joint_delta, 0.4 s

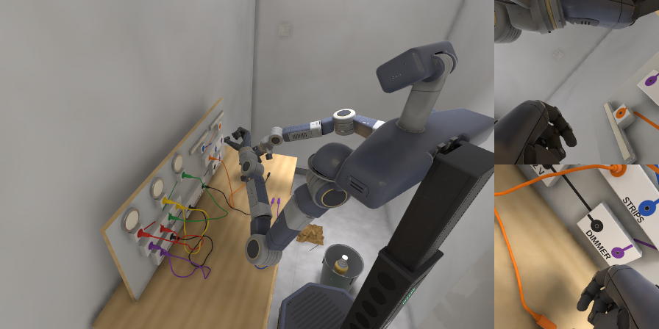R joints -1 77 -104 44 86 -34 -6, 642 75 54, 11 -9 -99, 61 79 0, 12, tips 17 28 106, 17 66 107, 7 44 74, -10 41 66, -21 39 59. L joints 60 33 -75 101 -6 -11 -58, 632 202 296, 92 35 19, -36 93 0, 11, tips 17 -28 106, 18 -66 108, 6 -43 74, -10 -41 66, -21 -39 60. Torso joints 639. Base. Camera -244 697 878, 67 -45 -59, -55 -84 2

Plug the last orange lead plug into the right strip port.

R488473509467501515474499t500500500i500500500m500500500r500500500l500500500 L500500500500500500500499t500500500i500501500m500500500r500500499l500501500 B500500500
